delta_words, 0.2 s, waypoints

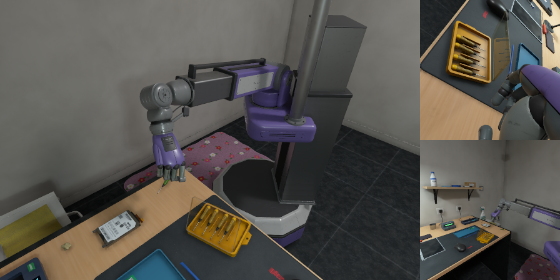R -105 518 540, -17 98 7, 50 14 -86, 13, tips 17 25 104, 17 70 105, 7 36 87, -9 32 78, -18 32 70. Camera 625, 0 58 81, 100 -1 0

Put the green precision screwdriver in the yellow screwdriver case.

R left 11 down 8 away 14 tipnear 4 ccw 9 tipleft 1 open 1t500499500i500500500m500500500r500499499l500500500
